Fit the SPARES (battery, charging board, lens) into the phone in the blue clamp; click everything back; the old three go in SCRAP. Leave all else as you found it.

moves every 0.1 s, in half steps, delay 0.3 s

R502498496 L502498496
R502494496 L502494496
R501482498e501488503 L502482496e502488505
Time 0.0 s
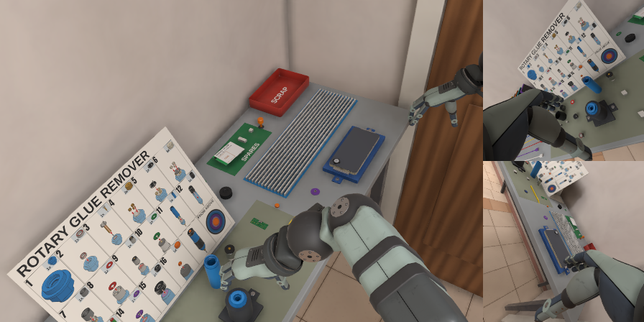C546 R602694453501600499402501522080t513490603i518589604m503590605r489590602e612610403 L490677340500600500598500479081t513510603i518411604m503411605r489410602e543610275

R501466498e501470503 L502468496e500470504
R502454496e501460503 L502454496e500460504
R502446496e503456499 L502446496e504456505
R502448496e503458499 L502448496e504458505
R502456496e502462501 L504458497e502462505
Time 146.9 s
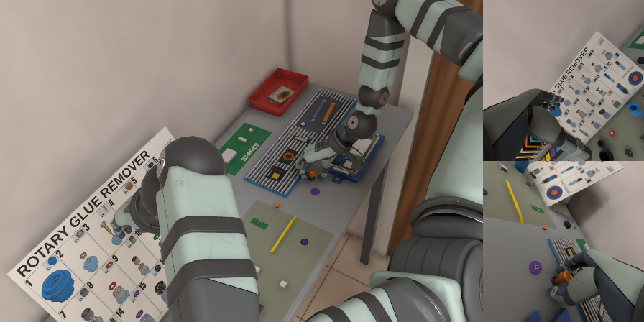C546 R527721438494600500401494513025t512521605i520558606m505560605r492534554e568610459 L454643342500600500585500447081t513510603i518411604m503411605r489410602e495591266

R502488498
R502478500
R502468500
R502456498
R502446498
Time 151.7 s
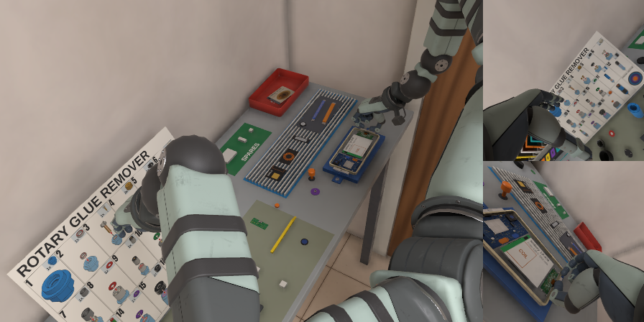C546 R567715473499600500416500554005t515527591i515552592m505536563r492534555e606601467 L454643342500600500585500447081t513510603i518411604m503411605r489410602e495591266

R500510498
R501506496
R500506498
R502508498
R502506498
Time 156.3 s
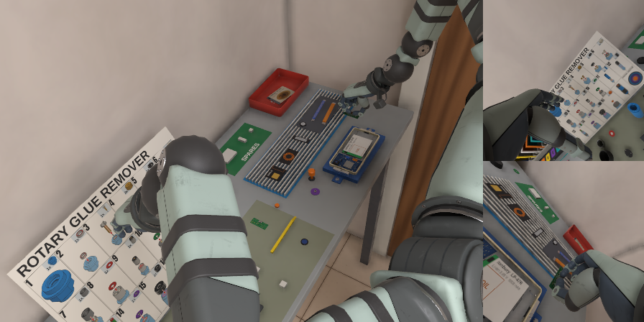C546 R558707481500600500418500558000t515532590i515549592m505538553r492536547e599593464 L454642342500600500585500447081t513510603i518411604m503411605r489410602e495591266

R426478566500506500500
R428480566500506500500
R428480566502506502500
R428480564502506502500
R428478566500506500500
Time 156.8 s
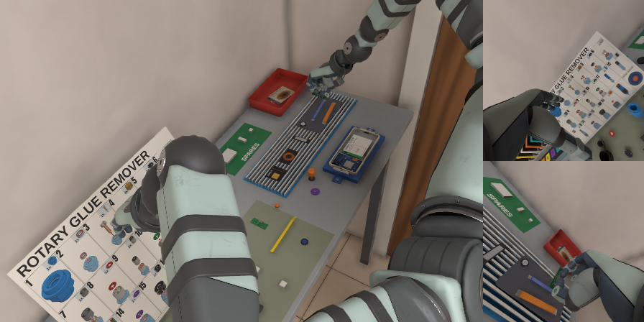C546 R535701501500600499422501563000t515532590i515549592m505538553r492536547e586594462 L454643342500600500585500447081t513510603i518411604m503411605r489410602e495591266

R428478566500506500500
R432480565502504500500
R446482551
R467486534
R484490516
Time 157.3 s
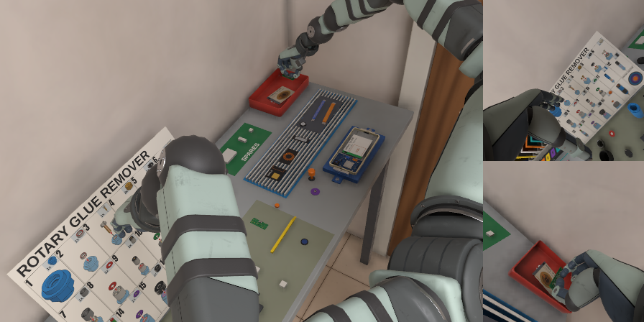C546 R516697518500600499426501567000t515532590i515549592m505538553r492536547e573605461 L454643342500600500585500447081t513510603i518411604m503411605r489410602e495591266

hold
hold
hold
hold
R502508500e498518500 L502510500e497510504
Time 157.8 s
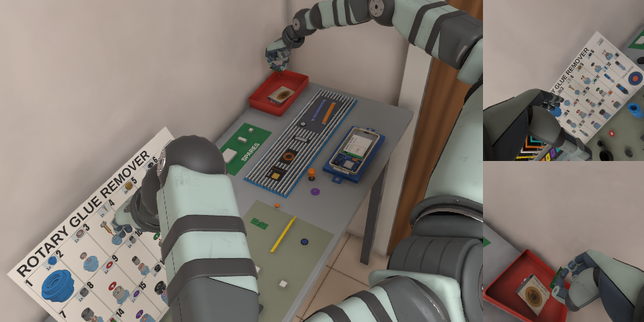C546 R507695526500600499426500567000t515532590i515549592m505538553r492536547e568616460 L454643342500600500585500447081t513510603i518411604m503411605r489410602e495591266

R502524498e498534500 L502526498e497526504
R504540499500502500500e498548500 L502540498e498540502
R502546498e498554500 L502546498e498544502
R502546498e498554500 L502546498e498544502
R502540498e498548500 L502540498e498542502
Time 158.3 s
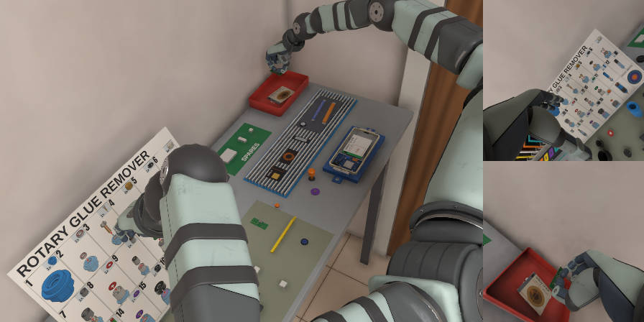C546 R507699526500600500426500567000t515532590i515549592m505538553r492536547e568619460 L454647342500600500585500447081t513510603i518411604m503411605r489410602e495594266

R503526496e498536500 L502526498e499534504
hold
hold
hold
hold
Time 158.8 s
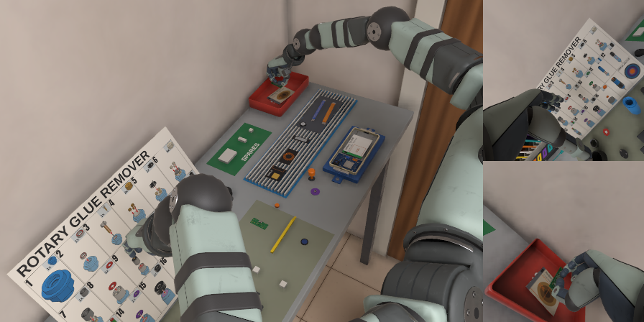C546 R507710526500600500427500568000t515532590i515549592m505538553r492536547e568630460 L454657342500600500585500447081t513510603i518411604m503411605r489410602e495605266

R502500498
R502502498
R502510498
R502520498
R503534496
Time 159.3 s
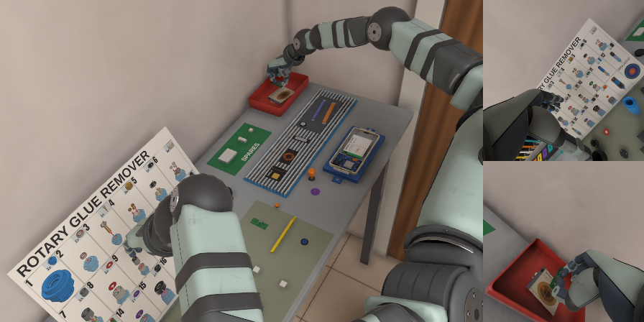C546 R507709526500600500427500568000t515532590i515549592m505538553r492536547e568630460 L454657342500600500585500447081t513510603i518411604m503411605r489410602e495606266

R503544496
R502542498 L502500500
R502534498
R503522496
R505514497
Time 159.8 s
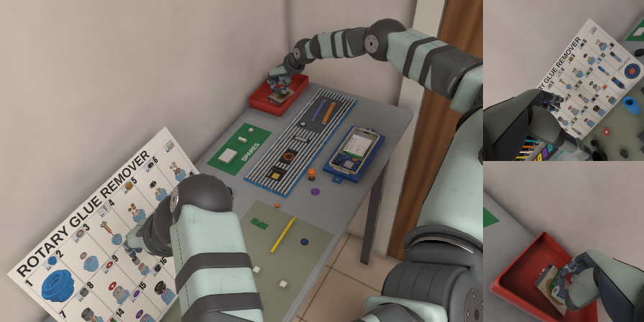C546 R507718526500600500427500568000t515532590i515549592m505538553r492536547e567637460 L454657342500600500585500447081t513510603i518411604m503411605r489410602e495606266

R504508499
R502506498t502515490i504483487
R503504496
hold
hold
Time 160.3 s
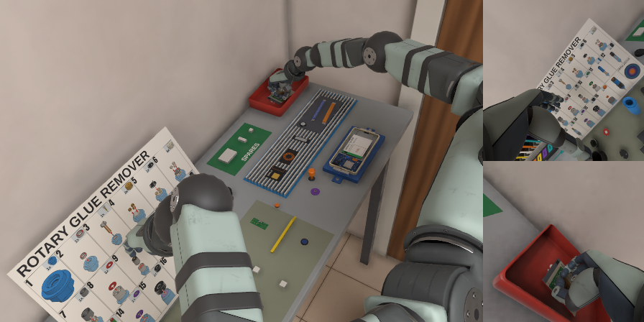C546 R507723526500600500427500568000t515532590i515549592m505538553r492536547e567644459 L454657342500600500585500447081t513510603i518411604m503411605r489410602e495606266

R503502496t501511494i503487492
R503500496t500503498i501496498
R503498496t500499500i500501500
R503496496
R505490497t500499500i500502500
R505482497t500498500i500503500m500500501r500499501
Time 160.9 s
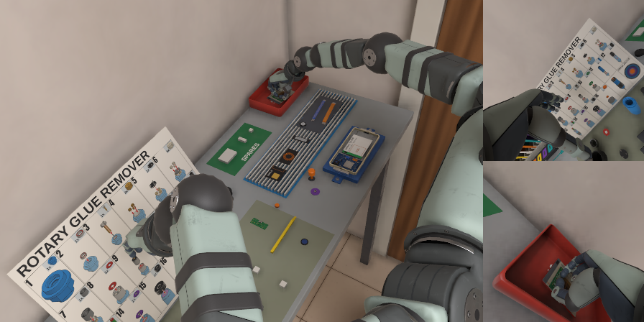C546 R507723526500600500427500568000t515531590i515548592m505538553r492536547e567645459 L454657342500600500585500447081t513510603i518411604m503411605r489410602e494606266

R503470496t500495500i499505500m500499505r500499504
R502456498500498500500m500498506
R502444498m500499506r500499505
R503444496m500500505r500499505
R503462496
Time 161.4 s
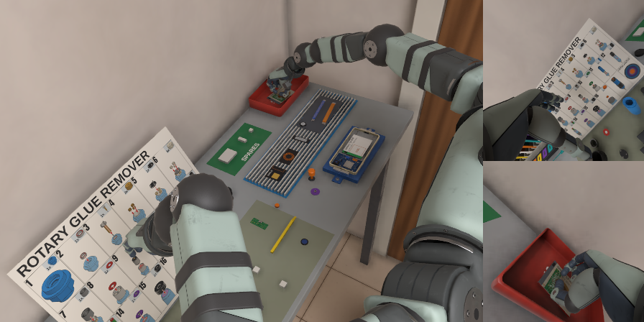C546 R507718526500600500427500568004t515528590i515553592m505537555r492535549e567640460 L454657342500600500585500447081t513510603i518411604m503411605r489410602e495606266

hold
Rm500500501r500500501
Rm500500501r500500501
R502496498 L502498498
R502486498e496496497 L502488498e500490502
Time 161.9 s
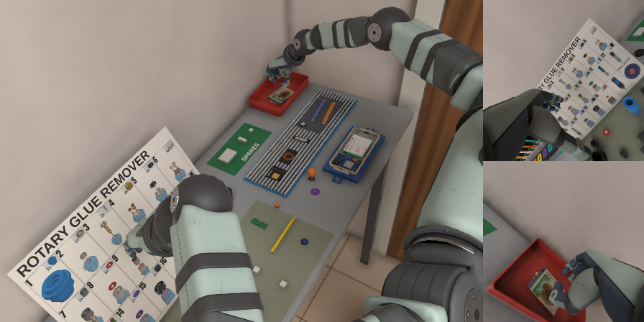C546 R507709526500600500426500567007t515526590i514555592m505536561r492534555e568630460 L454657342500600500585500447081t513510603i518411604m503411605r489410602e495606266

R502472498e496482497 L502472498e500474502
R503456496e498468500 L502458498e500462502
R503452496e498462500 L504452499e499458504
R503456496e498466500 L504456499e499460504
R502464498e496472499 L502464498e498464502
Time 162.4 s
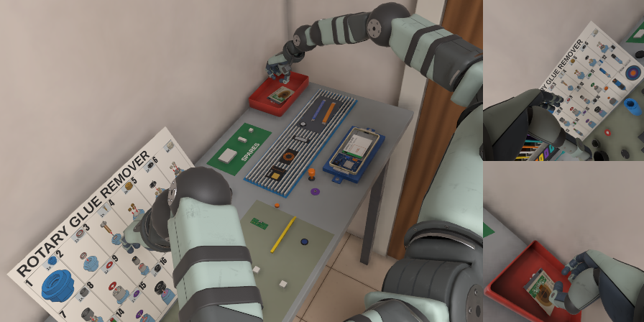C546 R507705526500600500426500567007t515525590i514555592m505536562r492534555e568628460 L454653342500600500585500447081t513510603i518411604m503411605r489410602e495603266

R502470498e496476499 L500470498e496466501
R500480498e496486499 L500480498e496472501
L502494498
R504498499
hold
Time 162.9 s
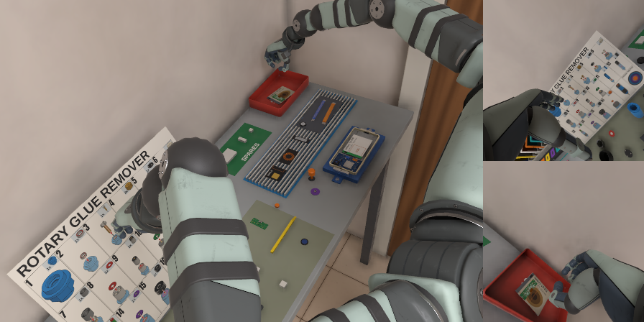C546 R507695526500600500426500567007t515525590i514555592m505536562r492534555e568617460 L454643342500600500585500447081t513510603i518411604m503411605r489410602e495593266

hold
R503498494t500499500i500499499
R501498482t499500500
R497500467500498500500t500504499i501495498m500500499r500500499
R494504447500496500500t500501500i500499500m500500501r499500500
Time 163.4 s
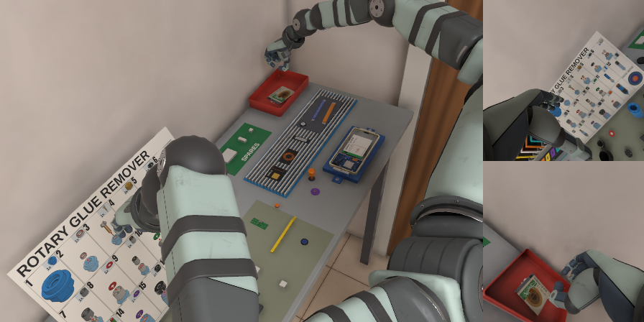C546 R507695526500600500426500567007t515525590i514555592m505536562r492534555e568616460 L454643342500600500585500447081t513510603i518411604m503411605r489410602e495591266

R492506430500496500500t500502499i500498499m500501500r499500500
R489508411500496500500t501508497i501493497m500500498r500500498
R488510399500496500500t500499501i500500501m500501500r501500500
R487510395500496500500t501504499i501495499m500500499r501500499
R487512395t499496502i499504502m500500502r500500501
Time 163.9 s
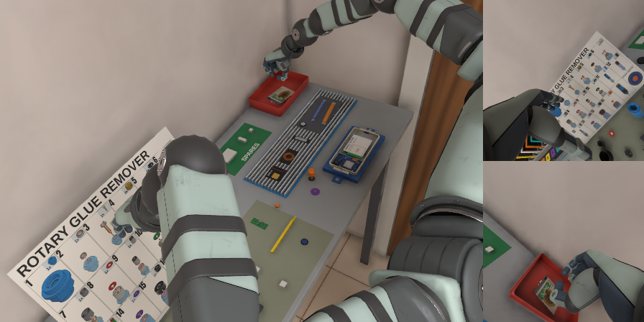C546 R506696515500600500425500566004t515527590i515552591m505536562r491534555e567608458 L454643342500600500585500447081t513510603i518411604m503411605r489410602e495591266

R487512397500496500500
R487512395
R489512395498496500500r500500501
R489512395498496500500t500499500
R489510397500496500500
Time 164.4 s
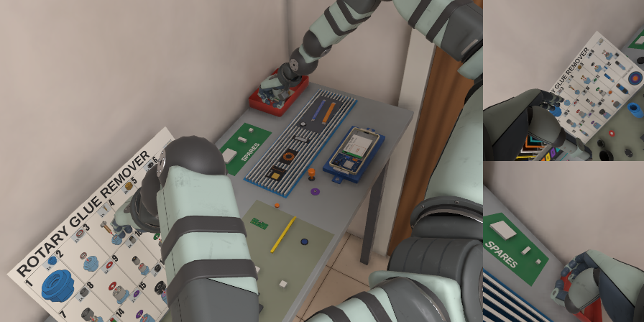C546 R502700485500600501422500563003t514528590i515551591m505537562r492534555e563597451 L454643342500600500585500447081t513510603i518411604m503411605r489410602e495591266

R489512395
R489512395500496500500
R489512397498496500500
R489512397498496500500
R489512395
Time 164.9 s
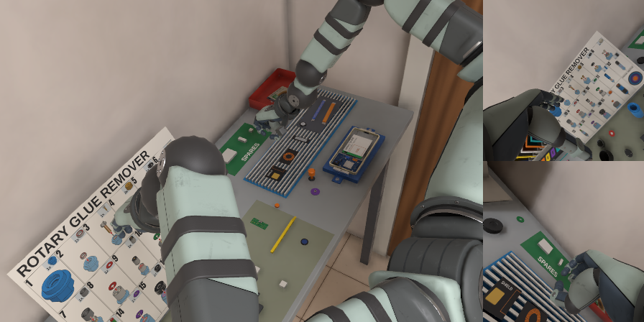C546 R499703456500600501420500560005t514527590i515552591m505537563r492534556e554594441 L454643342500600500585500447081t513510603i518411604m503411605r489410602e495591266

R489512397500498500500e463516448
R491514396500496500500
R490516400500496500500
R490520404500496500500e470534453
R491526420e478542473
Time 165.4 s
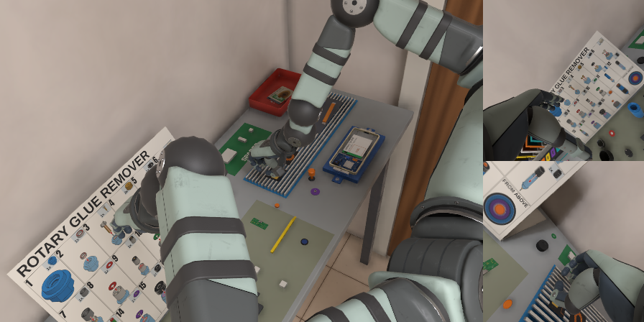C546 R495707428500600500418500558005t514527590i515552591m505537563r492534556e544596427 L454643342500600500585500447081t513510603i518411604m503411605r489410602e495591266

R496532443500496500500e482550487
R499532467e490546503
R500528486e493538503
R503520496500498500500
R504510499
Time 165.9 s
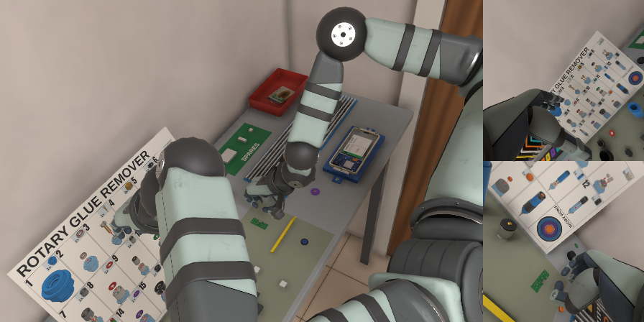C546 R492714407500600501416500554005t514527590i515552591m505537563r492534556e536605417 L454643342500600500585500447081t513510603i518411604m503411605r489410602e495591266

hold
R502500500
hold
hold
hold
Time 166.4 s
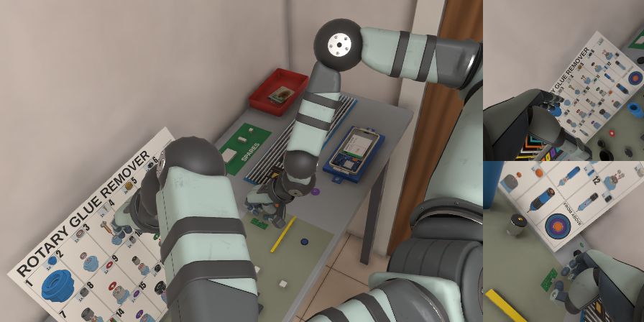C546 R492718405501600501415500553005t514527590i515552591m505537563r492534556e535611417 L454643342500600500585500447081t513510603i518411604m503411605r489410602e495591266

hold
hold
R504498503
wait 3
R502510502
R501520504500502502500
R499524504498504502500
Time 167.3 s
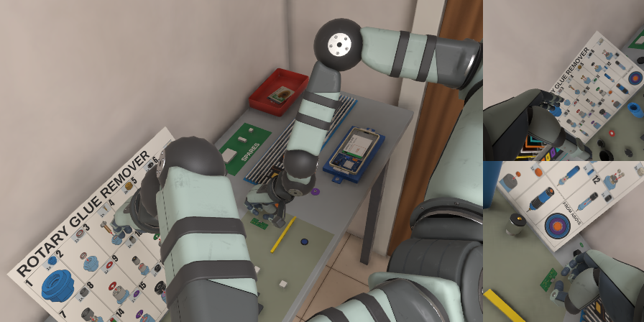C546 R492718406501600501415500553005t514527590i515552591m505537563r492534556e535611417 L454643342500600500585500447081t513510603i518411604m503411605r489410602e495591266

R499522504
R501514504
R502508502e499518508
R502506500e500522514
R504508501e500520512
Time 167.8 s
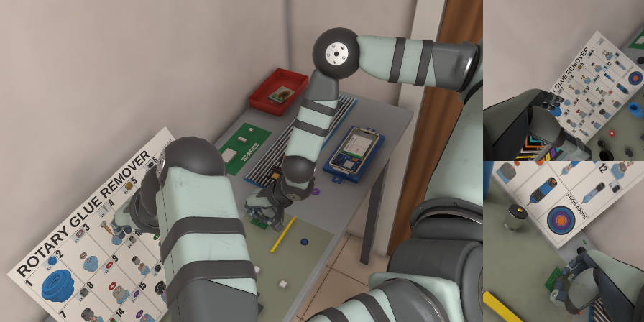C546 R491723407500600500416500555005t514527590i515552591m505537563r492534556e535615417 L454643342500600500585500447081t513510603i518411604m503411605r489410602e495591266

R504506501e501514508
R502502500500500500500
Ri500500501
hold
R504502501
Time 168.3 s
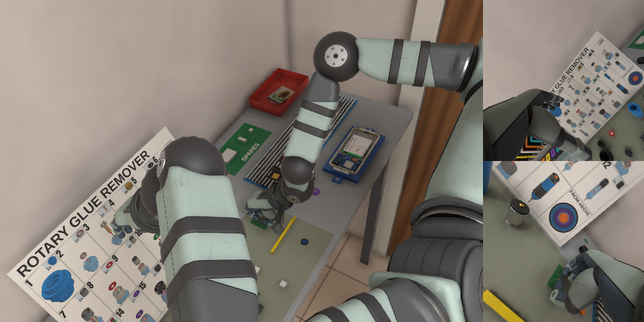C546 R491725407500600500416500555005t514527590i515552591m505537563r492534556e535619420 L454643342500600500585500447081t513510603i518411604m503411605r489410602e495591266

Rt501501501
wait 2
R502500500
R502496500
R502496498i499501501
R503498496
R503502496
R502504498i500500499
